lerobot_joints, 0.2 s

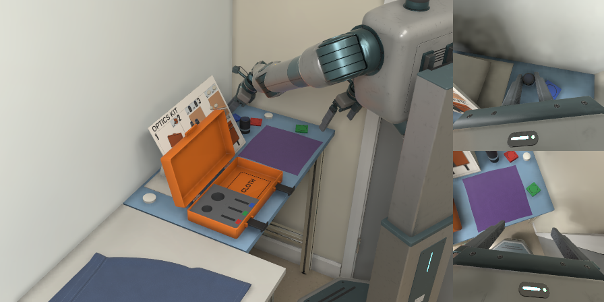R joints -12 -2 -24 135 -15 -101 15, 401 -117 143, 42 0 -91, 0 -100 0, 128. L joints 55 -5 -72 30 16 -69 96, 796 126 51, 40 43 -81, 73 -68 0, 33. Torso joints 942. Base. Camera -927 1266 1337, 68 -45 -58, -56 -83 0
{"right_j1.pos": -11.6, "right_j2.pos": -1.6, "right_j3.pos": -23.7, "right_j4.pos": 135.5, "right_j5.pos": -15.4, "right_j6.pos": -101.4, "right_j7.pos": 15.3, "right_grip.pos": 100, "left_j1.pos": 54.6, "left_j2.pos": -4.6, "left_j3.pos": -71.7, "left_j4.pos": 29.9, "left_j5.pos": 15.5, "left_j6.pos": -68.7, "left_j7.pos": 96.5, "left_grip.pos": 25, "t1.pos": 941.6, "forward.pos": 0.0, "left.pos": 0.0, "turn_left.pos": 0.0}

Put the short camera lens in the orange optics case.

{"right_j1.pos": -11.6, "right_j2.pos": -1.6, "right_j3.pos": -23.8, "right_j4.pos": 135.6, "right_j5.pos": -15.5, "right_j6.pos": -101.6, "right_j7.pos": 15.3, "right_grip.pos": 100, "left_j1.pos": 55.7, "left_j2.pos": 2.1, "left_j3.pos": -72.6, "left_j4.pos": 48.0, "left_j5.pos": 17.7, "left_j6.pos": -79.9, "left_j7.pos": 96.9, "left_grip.pos": 18, "t1.pos": 941.0, "forward.pos": 0.0, "left.pos": 0.0, "turn_left.pos": 0.0}
